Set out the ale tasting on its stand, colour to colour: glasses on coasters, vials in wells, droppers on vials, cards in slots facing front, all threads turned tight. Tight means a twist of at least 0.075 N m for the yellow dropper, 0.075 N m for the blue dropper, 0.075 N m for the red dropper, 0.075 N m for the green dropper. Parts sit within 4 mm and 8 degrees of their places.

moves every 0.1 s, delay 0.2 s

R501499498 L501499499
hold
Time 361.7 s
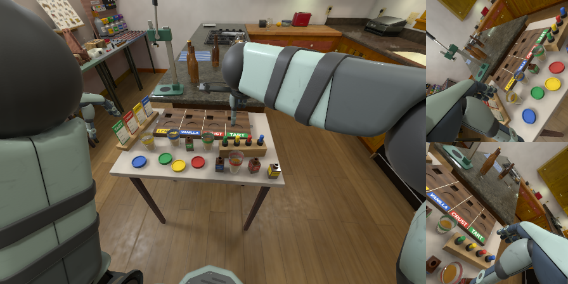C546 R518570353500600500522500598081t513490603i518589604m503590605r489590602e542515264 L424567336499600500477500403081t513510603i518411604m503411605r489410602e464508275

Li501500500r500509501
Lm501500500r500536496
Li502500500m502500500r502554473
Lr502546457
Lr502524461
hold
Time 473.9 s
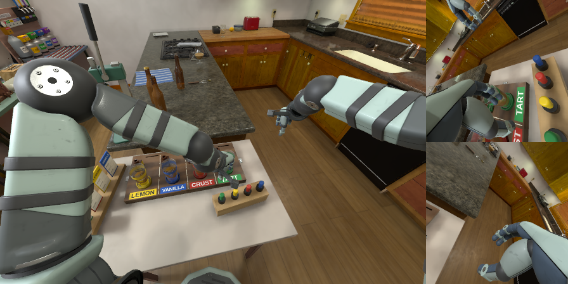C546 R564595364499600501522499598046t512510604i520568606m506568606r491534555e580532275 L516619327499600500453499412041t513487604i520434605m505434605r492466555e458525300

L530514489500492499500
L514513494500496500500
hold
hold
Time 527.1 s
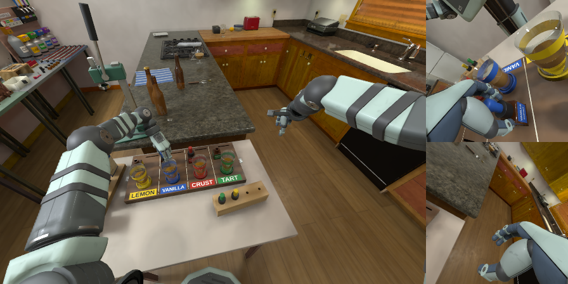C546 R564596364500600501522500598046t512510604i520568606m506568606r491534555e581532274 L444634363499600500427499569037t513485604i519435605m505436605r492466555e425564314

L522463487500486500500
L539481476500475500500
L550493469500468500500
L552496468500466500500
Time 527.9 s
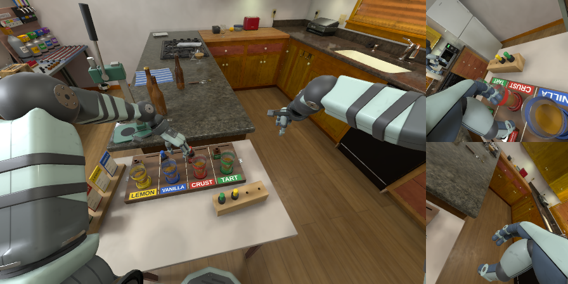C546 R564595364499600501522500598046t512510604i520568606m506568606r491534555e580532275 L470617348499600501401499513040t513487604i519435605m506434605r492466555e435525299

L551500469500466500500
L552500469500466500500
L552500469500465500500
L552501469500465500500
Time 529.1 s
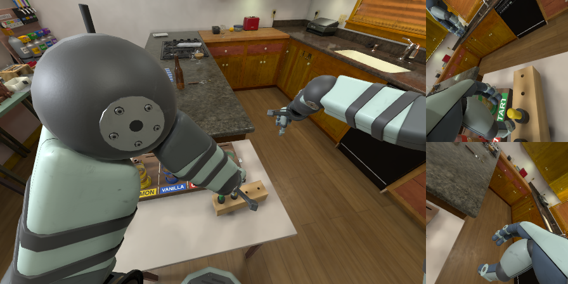C546 R564596364499600501522500598046t512510604i520568606m506568606r491534555e580532275 L521625318499600500452500413040t513487604i519435605m506434605r492466555e480515276

hold
hold
hold
L497500501
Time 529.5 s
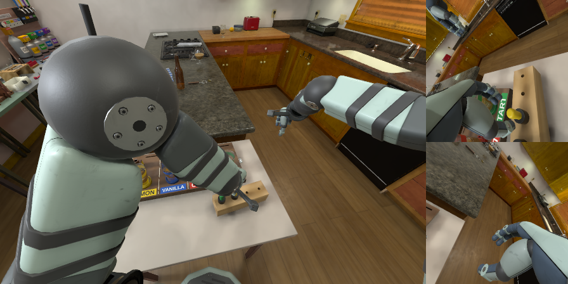C546 R564596364499600501522499598046t512510604i520568606m506568606r491534555e580532275 L521625318500600500452500412040t513487604i519435605m506434605r492466555e481515277

hold
hold
hold
L500508498e500507511
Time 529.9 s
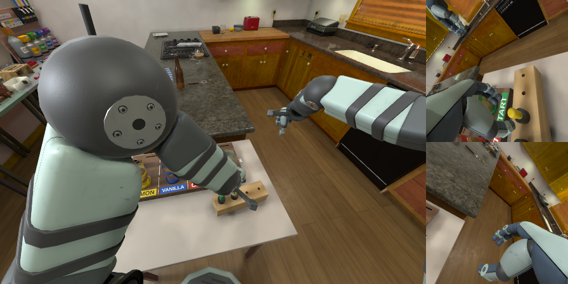C546 R564596364499600501522499598046t512510604i520568606m506568606r491534555e580532275 L520625319500600500452500412040t513487604i519435605m506434605r492466555e480515277

L500517498e501514522
L499527499e501523532
L499531500t500498500i500501500m500501500e501528536
L499528499t500495500i500505500m500505500e499528533
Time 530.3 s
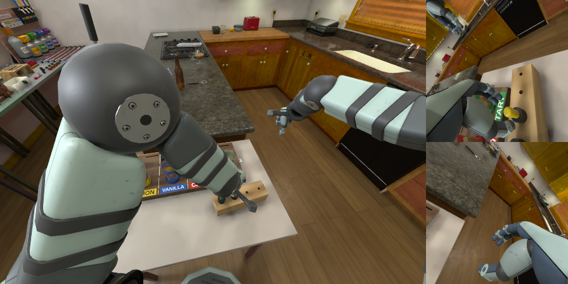C545 R564595364499600501522499598046t512510604i520568606m506568606r491534555e580532275 L520628319500600500452500413040t513487604i519435605m506434605r492466555e480518281

L499518499t500491500i500508500m500508500e497521524
L499509499t500489500i500510500m500510500e497512514
Lt500498500i501500500m499500500e499505506
Lt501493499i500502500m499502500r500500498
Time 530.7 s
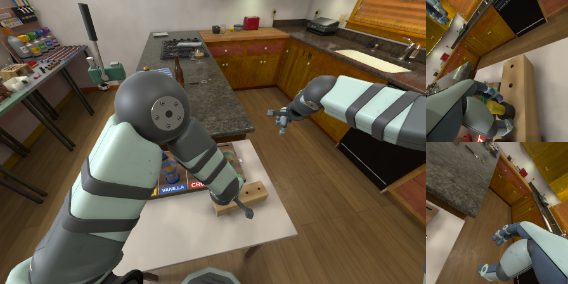C546 R564596364499600501522500598046t512510604i520568606m506568606r491534555e580532275 L520640318500600500452500412029t513482604i519440605m506440605r492466555e480529294

Lt501487497i499505499m499504498
Lt501484495i499508498m500508497r500500497
L499499499t501485496i499509498m500508498
L499497499m500508498r500500498
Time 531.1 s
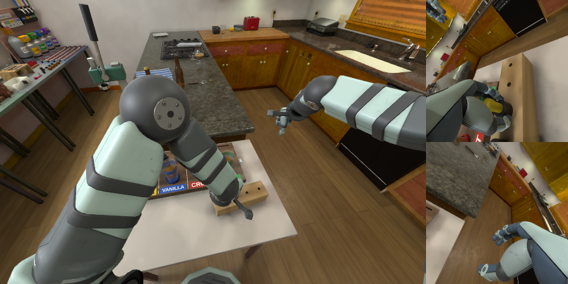C546 R564596364499600501522499598046t512510604i520568606m506568606r491534555e580532275 L520640319500600500452500413023t513477604i520442605m505442605r492466554e480529294

L499488499r500500498
L499477499r500500498
L499461499r500500498
L497449499500498500500
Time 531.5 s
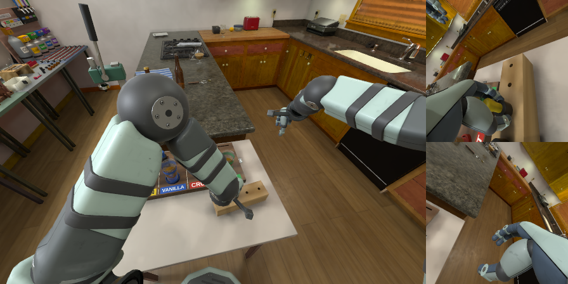C546 R564596364499600501522500598046t512510604i520568606m506568606r491534555e580532275 L520639318500600500452500413022t513477604i520443605m505442605r492466552e479528293

L488446503500493500500r500500498
L477450507500488500500
L464461512500480500500
L453473516500474500500r500499499
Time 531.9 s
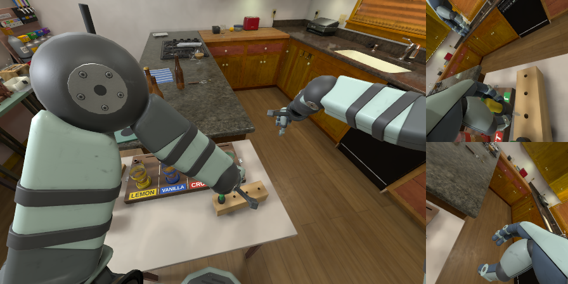C546 R564596364499600501522499598046t512510604i520568606m506568606r491534555e580532275 L517617320500600500457500410022t513477604i520443605m505443605r492466549e465512282

L447484518500471500500
L445491519500470500500
L445496519501469501500
L444499519501469501500r499499499e491502506
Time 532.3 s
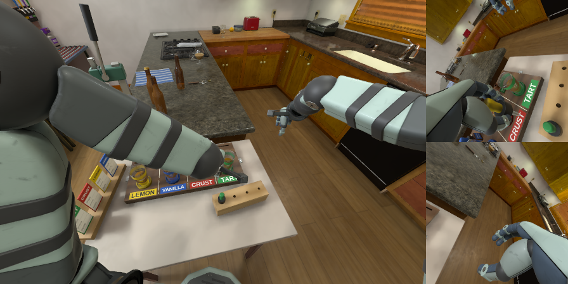C546 R564596364499600501522499598046t512510604i520568606m506568606r491534555e580532275 L501607325500600500488500401022t513477604i520443605m505443605r492465548e458508277

L445500519501469501500e490504510
L444500519500469500500
L444499519500469500500
L445499519501469501500
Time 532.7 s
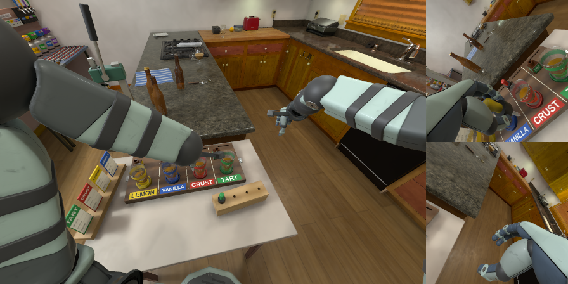C546 R564596364499600501522499598046t512510604i520568606m506568606r491534555e580532275 L475606335500600501538501407022t513477604i520443605m505443605r491464547e452508279

L445499519501469501500
L445500519501469501500
L445500519500469501500
L445501518500470501500
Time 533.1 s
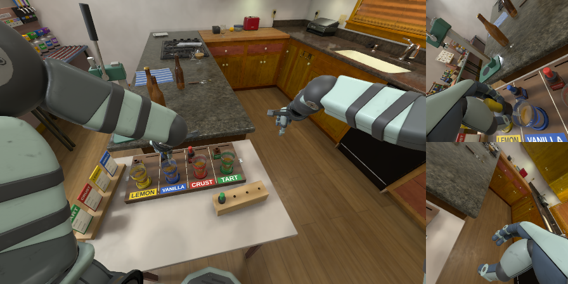C546 R564595364499600501522499598046t512510604i520568606m506568606r491534555e580532275 L452606343499600501574501433022t513477604i520443605m505443605r491464547e448511284

L445504518501470501500
L446508518501470501500
L450516517500472501500
L456523515500475501500
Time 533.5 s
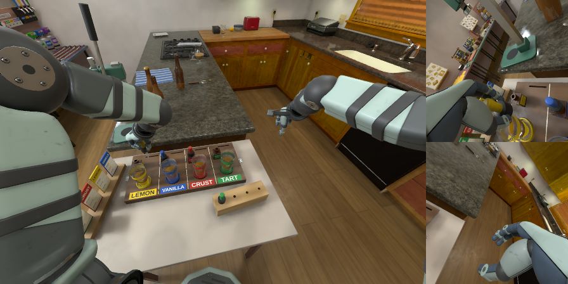C546 R564595364499600501522499598046t512510604i520568606m506568606r491534555e581532275 L432607350498600501594502466022t513477604i520443605m505443605r491464547e446516291

L471526509501484501500
L487524503501493500500
L498515499501498500500
L501506498
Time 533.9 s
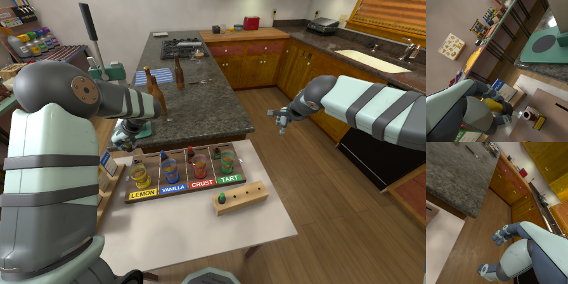C546 R564596364500600501522499598046t512510604i520568606m506568606r491534555e581532274 L414616357498600500600502500022t513477604i520443605m505443605r491464547e443528302

hold
L501500499
hold
hold
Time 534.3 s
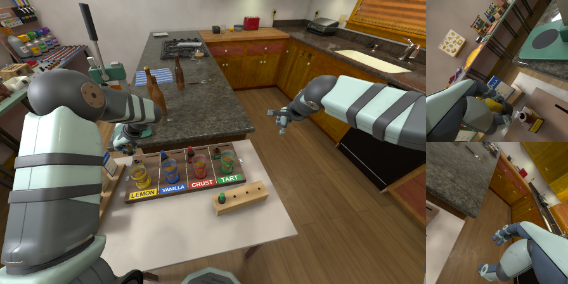C546 R564595364499600501522499598046t512510604i520568606m506568606r491534555e581532275 L413620357498600501600502502022t513477604i520443605m505443605r491464547e443531305

hold
hold
L501498498
L501498497
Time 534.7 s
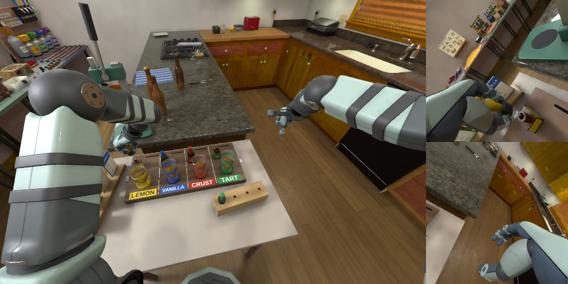C546 R564595364499600501522499598046t512510604i520568606m506568606r491534555e581532275 L414620357498600501600502502022t513477604i520443605m505443605r491464547e443531305

hold
hold
hold
L500501500
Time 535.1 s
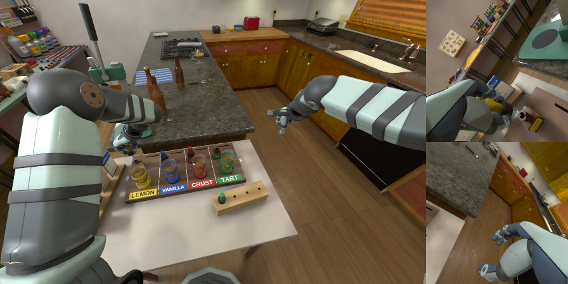C546 R564595364499600501522499598046t512510604i520568606m506568606r491534555e581532275 L414620357498600501600502502022t513477604i520443605m505443605r491464547e443531304

L500504500
L500510500
L501515499
L501521499
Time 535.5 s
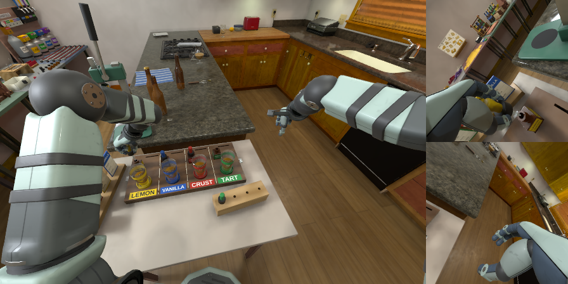C546 R564595364499600501522499598046t512510604i520568606m506568606r491534555e581532275 L414621357497600501600502502022t513477604i520443605m505443605r491464547e443532305

L500523499
L500520498
L500513498
L501507499
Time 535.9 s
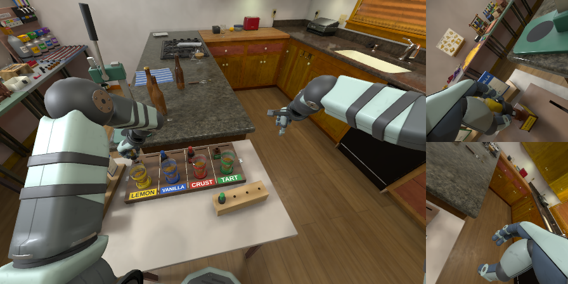C546 R564595364499600501522499598046t512510604i520568606m506568606r491534555e581532275 L414629357498600500600502502022t513477604i520443605m505443605r491464547e443536308

L501505499
hold
hold
hold
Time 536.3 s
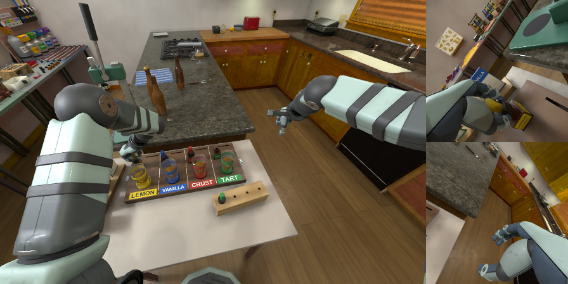C546 R564595364499600501522499598046t512510604i520568606m506568606r491534555e581532275 L414634357497600501600503502022t513477604i520443605m505443605r491464547e443539310

L500502498
L500505498500503500500
L500505498499516498500
L499501498499532497500
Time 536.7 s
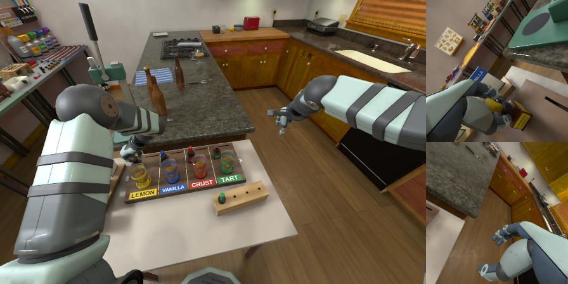C546 R564595364499600501522499598046t512510604i520568606m506568606r491534555e581532275 L414635357498600501600502501022t513477604i520443605m505443605r491464547e442540310

L499500498499545498500
L499500498500552499500
L500500498500554499500e459485477
L500501498500554499500
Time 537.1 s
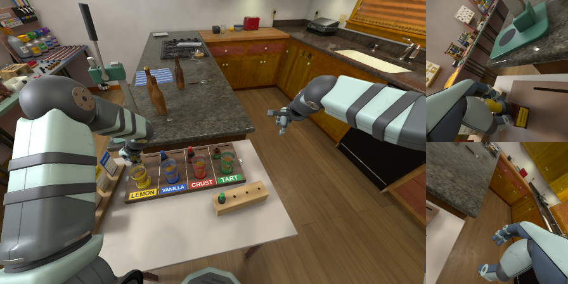C546 R564595364499600501522499598046t512510604i520568606m506568606r491534555e581532275 L413635357500600500584500445022t513477604i520443605m505443605r491464547e433532303

L500501498500553500500
L500500499500553500500
L500500499500553500500
L500500499500554499500
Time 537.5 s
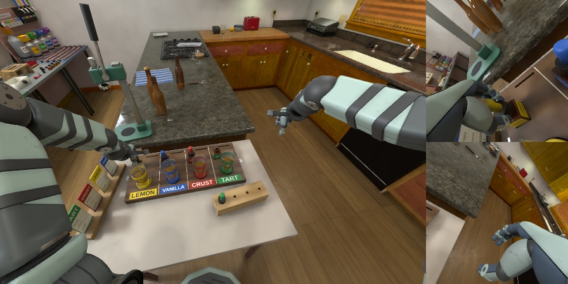C546 R564596364499600501522499598046t512510604i520568606m506568606r491534555e581532275 L414636357500600499523499403022t513477604i520443605m505443605r491464547e414530293

L500500499500555500500
L500500500500556500500
L500500500500556500500
L500500499500555500500
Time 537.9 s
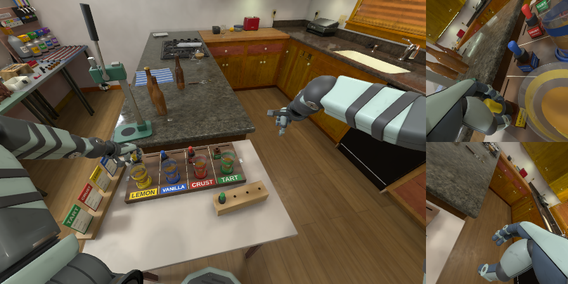C546 R565596364500600501522499598046t512510604i520568606m506568606r491534555e581532275 L413636357500600500447500415022t513477604i520443605m505443605r491464547e405536291

L500500499500555500500
L501500499500555500500
L501500499500555500500
L501500499500554500500
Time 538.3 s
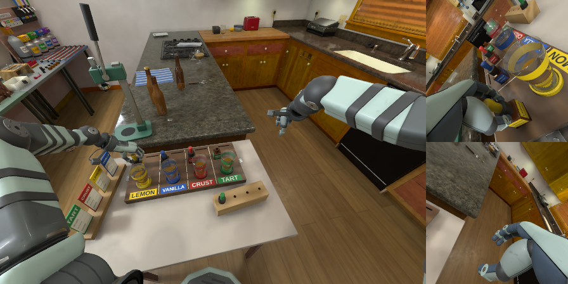C546 R565596364500600501522499598046t512510604i520568606m506568606r491534555e581532275 L413636357500600500405500469022t513477604i520443605m505443605r491464547e404546296

L501500499500554501500e514549522
L501500499500554501500
L502500499499555500500
L503501498499554500500t500488497i499506499m500505499e535522520
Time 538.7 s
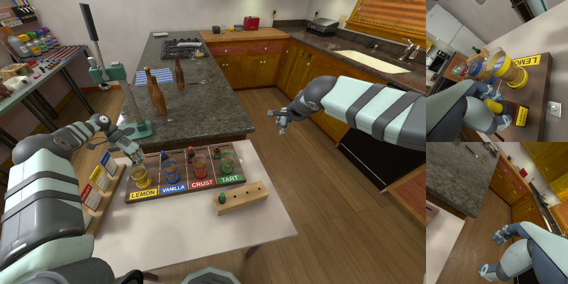C546 R565596364500600501522499598046t512510604i520568606m506568606r491534555e581532275 L413636357499600501416499555022t513477604i520443605m505443605r491464547e409569307

L504501498500554500500t500495499i500502499m500502499e534506517
L503500499500554501500t500501500i500499500m500499500e532501514
L502500499500549501500e526498510
L502500498500541501500t500501500i500499500m500499500
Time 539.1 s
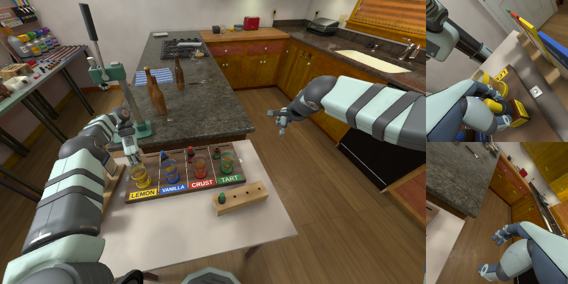C546 R564596364499600501522499598046t512510604i520568606m506568606r491534555e581532275 L413636357500600500470500595023t513478604i520442605m505442605r491464547e419573312

L502500498500529500500t500501500i500499500
L502499498500517500500t500503500i500497500m500497500
L501499497500504500500t500506500i500495500m500495500r500501502
L500498496500493500500m500495500r500501504
